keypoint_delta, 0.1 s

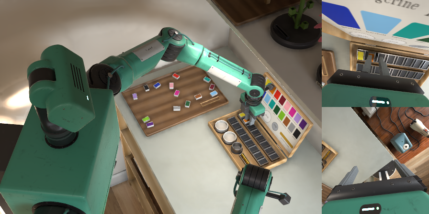R 217 1272 621, 0 100 0, -12 0 -99, 110. L 313 1466 1139, 0 100 -1, 43 -1 -90, 22. Camera 1509, -3 77 64, 100 4 0

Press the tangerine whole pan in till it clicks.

R500500500 L501512498
